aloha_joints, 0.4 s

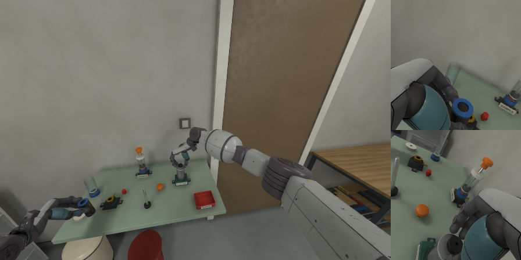R joints 87 11 -77 58 95 -60 -41, 823 130 148, -1 0 -100, 19 98 0, 39, tips 22 29 153, 34 88 154, 9 88 154. L joints -14 33 33 126 38 -51 70, 514 523 155, 63 -44 -63, -58 -81 -1, 28, tips 21 -32 153, 30 -82 154, 5 -78 155. Torso joints 545. Camera 152 3 707, 91 4 -42, 4 -100 0
[-0.249, 0.573, 0.580, 2.203, 0.658, -0.892, 1.225, 0.23, 0.021, -0.032, 0.153, 0.030, -0.082, 0.154, 0.005, -0.078, 0.155, 1.511, 0.199, -1.349, 1.004, 1.659, -1.049, -0.708, 0.33, 0.022, 0.029, 0.153, 0.034, 0.088, 0.154, 0.009, 0.088, 0.154, 0.545]

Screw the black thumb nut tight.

[-0.248, 0.574, 0.580, 2.199, 0.661, -0.890, 1.223, 0.11, 0.022, -0.047, 0.150, 0.030, -0.072, 0.151, 0.006, -0.073, 0.153, 1.509, 0.150, -1.354, 0.995, 1.630, -1.037, -0.665, 0.33, 0.021, 0.028, 0.153, 0.034, 0.088, 0.154, 0.009, 0.088, 0.154, 0.545]
